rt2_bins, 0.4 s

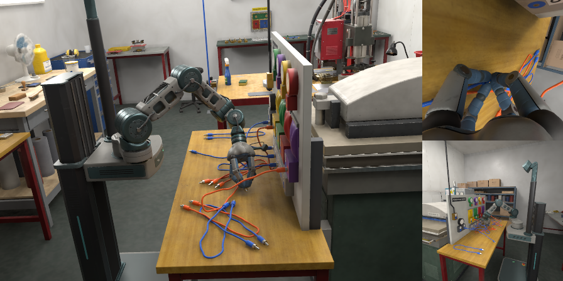R 526 -162 841, 8 -68 -73, -64 -60 48, 4, tips 0 -17 154, 9 0 159, 0 6 159, -16 0 154. Base. Camera 523 -1462 1522, -8 93 -36, 100 6 -7

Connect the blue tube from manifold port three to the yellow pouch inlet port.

0 92 144 179 128 129 170 255 128 126 129 129 128 131 128 129 131 126 128 130 128 128 128
